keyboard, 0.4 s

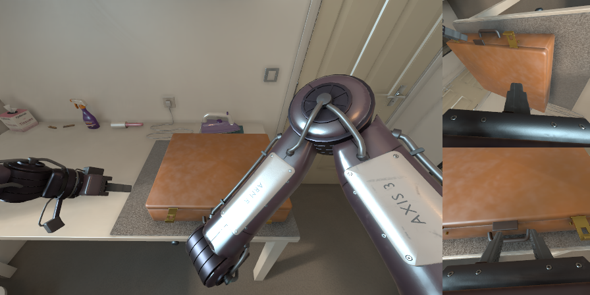R 17 536 273, 0 70 71, 100 0 0, 47. L -282 416 299, 50 74 44, -86 41 29, 0. Base. Head 0 40. Camera 705, 0 65 76, 100 0 0

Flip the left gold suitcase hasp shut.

R> d29 r14 s2 k6 x16 L> d41 f37 s13 k3 q5 j9 z3
